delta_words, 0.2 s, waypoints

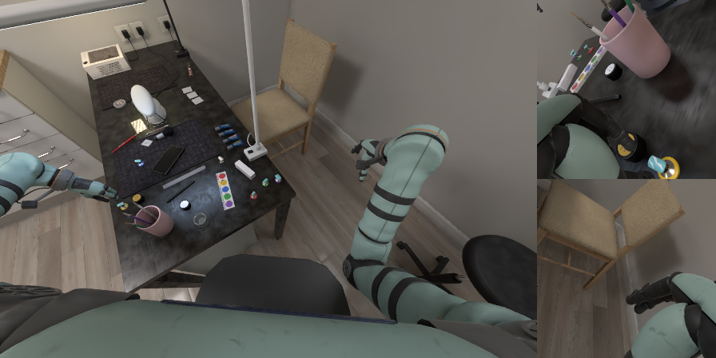R 261 430 308, 0 100 0, 7 0 100, 81, tips 13 -10 103, 18 89 104, 3 90 105. L -540 558 253, 0 100 0, -100 0 -8, 14, tips 13 -21 105, 13 -58 106, 5 -36 62. Base. Head 4 53. Camera 620, -1 86 51, 100 1 0

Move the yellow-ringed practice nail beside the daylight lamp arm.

R right 0 tipaway 0 L right 1 down 3 cw 17 close 1t500501500i500500500m500500500
